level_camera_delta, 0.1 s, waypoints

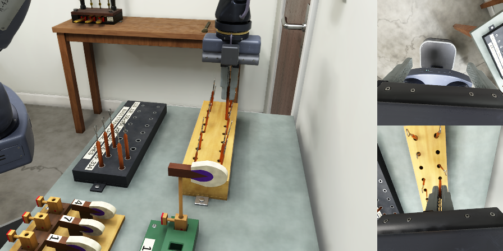R 85 290 647, 0 100 0, 98 0 -18, 5. L -317 132 962, 0 100 0, 63 0 -78, 110. Camera 417, 0 50 87, 100 0 0

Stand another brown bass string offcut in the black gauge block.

R483436494499499500495 L500500500500500500500
